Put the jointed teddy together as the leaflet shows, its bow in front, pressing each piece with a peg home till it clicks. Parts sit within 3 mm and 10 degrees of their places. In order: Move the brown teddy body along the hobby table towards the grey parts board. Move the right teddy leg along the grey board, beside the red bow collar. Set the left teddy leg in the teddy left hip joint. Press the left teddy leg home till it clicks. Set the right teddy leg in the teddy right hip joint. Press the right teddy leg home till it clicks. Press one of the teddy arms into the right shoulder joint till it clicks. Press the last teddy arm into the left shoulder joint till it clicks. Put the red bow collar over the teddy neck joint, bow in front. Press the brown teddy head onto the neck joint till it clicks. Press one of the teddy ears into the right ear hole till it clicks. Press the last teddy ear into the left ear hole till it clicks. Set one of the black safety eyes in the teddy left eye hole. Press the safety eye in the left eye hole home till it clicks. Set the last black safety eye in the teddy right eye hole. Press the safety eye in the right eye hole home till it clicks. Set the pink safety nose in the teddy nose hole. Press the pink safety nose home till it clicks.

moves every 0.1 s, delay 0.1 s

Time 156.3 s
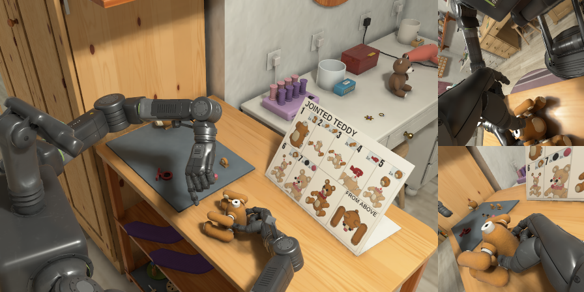C537 R513746484419540544546496589028t520518624i514577626m507545563r490543556l478542551e504727374 L485717487529594485542501591050t515497624i515408626m506456574r490459566l478460559e415687538

L470514541497493490500t500497500i500502500m500500501r500501500l501501500e426511526
Rt501518496 L469515543497493490500t500500499i500497499m500500501e424511520
Rt501522495i501482497 L469514543497493490500t500502499i500497499m500500501r500500501e423507514
L469514543498493489500t500503499i500499499
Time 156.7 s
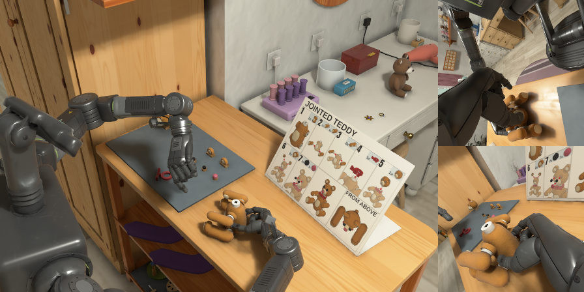C537 R513746484420540544546496589028t521517624i514577626m507545563r490543556l478542551e504727374 L473722504544588485533499594043t515492625i515412626m506456574r490460566l479461559e390690546

Rt501524494i502480496 L469514542498493490500t500502500
Rt501522495 L470513542497493490500i500498500
Rt502520496i503481497 L470514543497493490500
Rt501519496 L470517543497492489500i500499500
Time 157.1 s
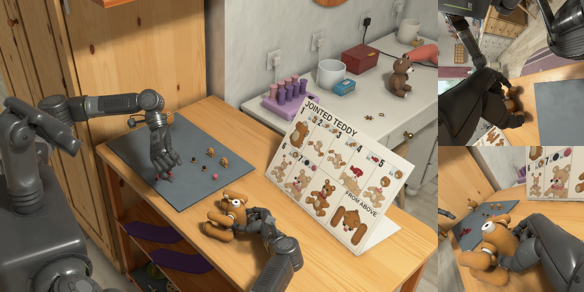C537 R513746484420540544546496589028t520518624i514577626m507545563r490543556l478542551e504727374 L460727521558580487523499597045t515494624i515413625m506456574r490460566l479461559e367692546

L470519541498492490500
Rt501518497i502482497 L472523538498493490500
L476529533498493490500
L484532523498494492500
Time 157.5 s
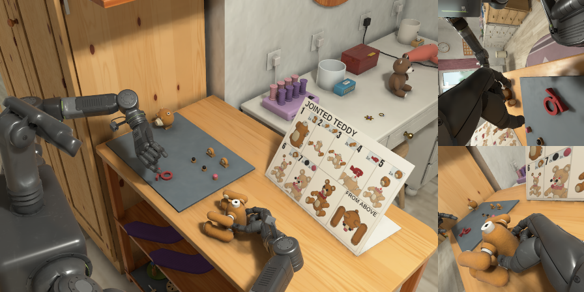C537 R513746484420540544546496589028t521517624i514577626m507545563r490543556l478542551e504727374 L448734537571570491513499599045t515494625i515412625m506456574r490460566l479461559e350690542

Rt501519496 L492532513499496495500
Rt501520496 L498524505499498497500
hold
hold
